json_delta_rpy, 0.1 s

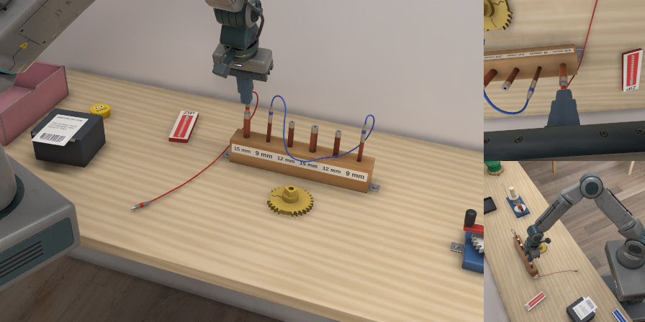R 632 -64 161, 26 10 -96, -38 93 -1, 0. Base. Camera -204 -803 756, 62 55 -56, 68 -74 2

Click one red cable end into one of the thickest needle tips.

{"arm": {"position": {"x": -0.7, "y": -0.1, "z": -1.0}}}
